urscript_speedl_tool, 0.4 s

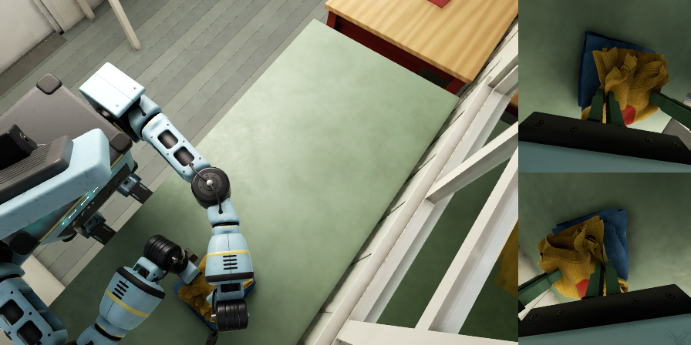R -223 1066 100, 20 97 -16, -72 26 64, 6. L -132 1068 27, -20 96 19, -72 -27 63, 7. Base. Camera 1180, -3 93 37, 100 3 0

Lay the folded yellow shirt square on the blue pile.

speedl(in_tool([0.010, 0.003, 0.013, 0.00, 0.00, 0.00]), a=5) # right
rq_move(240) # right
speedl(in_tool([0.010, -0.006, 0.014, 0.00, 0.00, 0.00]), a=5) # left
rq_move(246) # left
set_base([0.000, 0.000, 0.000])
